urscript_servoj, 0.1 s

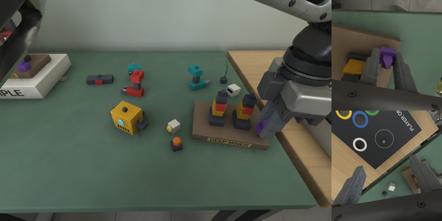R joints 148 52 -119 80 -60 115 -43, 400 -350 262, 0 0 -100, -93 36 0, 69. L joints 125 -18 -110 74 -48 74 -13, 347 -159 53, 0 0 -100, -100 5 0, 21. Torso joints 222. Base. Head 8 45. Camera 121 11 298, 70 10 -70, 14 -99 0
servoj([2.5917, 0.9064, -2.0702, 1.3897, -1.0408, 2.0116, -0.7529]) # right
rq_move(95) # right
servoj([2.1862, -0.3093, -1.9219, 1.2997, -0.8325, 1.2852, -0.2287]) # left
rq_move(206) # left
set_torso([0.222])
set_base([0.000, 0.000, 0.0000])
set_head([0.1411, 0.7809])

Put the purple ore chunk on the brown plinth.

servoj([2.1781, -0.3123, -1.9285, 1.3050, -0.8387, 1.2741, -0.2238]) # left
rq_move(232) # left
set_base([0.000, 0.000, 0.0004])
